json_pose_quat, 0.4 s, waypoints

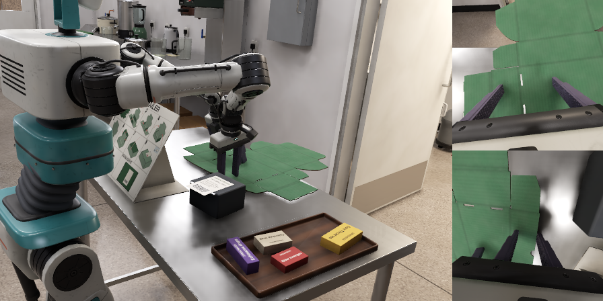R 518 -136 22, 17 15 -97, -98 7 -16, 47. L 667 16 18, 39 1 -92, 2 -100 0, 127. Base. Camera -368 -1053 573, 65 68 -34, 74 -67 7
{"right": {"position": [0.518, -0.136, 0.022], "rotation": [0.115, -0.683, 0.721, -0.002], "gripper": 0.047}, "left": {"position": [0.667, 0.016, 0.018], "rotation": [0.004, -0.979, -0.012, -0.202], "gripper": 0.127}, "base": [0.000, 0.000, 0.000]}

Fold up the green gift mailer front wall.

{"right": {"position": [0.531, -0.136, 0.038], "rotation": [0.226, -0.715, 0.659, 0.054], "gripper": 0.046}, "left": {"position": [0.659, 0.018, -0.009], "rotation": [0.035, -0.982, -0.002, -0.183], "gripper": 0.128}}
